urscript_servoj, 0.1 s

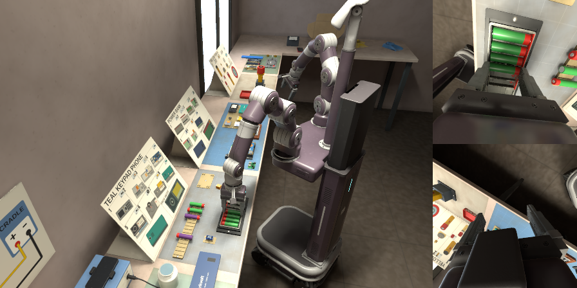R joints 29 -2 27 114 0 18 88, 401 -375 946, 36 -19 -91, -82 41 -40, 94. L joints 88 25 16 110 0 29 -149, 75 548 840, 0 0 -100, 88 48 0, 64. Torso joints 618. Base. Camera -509 1263 1795, 57 -60 -56, -74 -67 -2
servoj([0.5034, -0.0330, 0.4668, 1.9849, 0.0058, 0.3060, 1.5290]) # right
rq_move(0) # right
servoj([1.5299, 0.4379, 0.2734, 1.9204, 0.0038, 0.5116, -2.6028]) # left
rq_move(82) # left
set_torso([0.618])
set_base([0.000, 0.000, 0.0000])

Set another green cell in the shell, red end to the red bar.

servoj([0.5031, -0.0329, 0.4667, 1.9848, 0.0043, 0.3062, 1.5306]) # right
servoj([1.5301, 0.4370, 0.2739, 1.9212, 0.0056, 0.5097, -2.6041]) # left
rq_move(109) # left
set_base([0.000, 0.000, -0.0001])
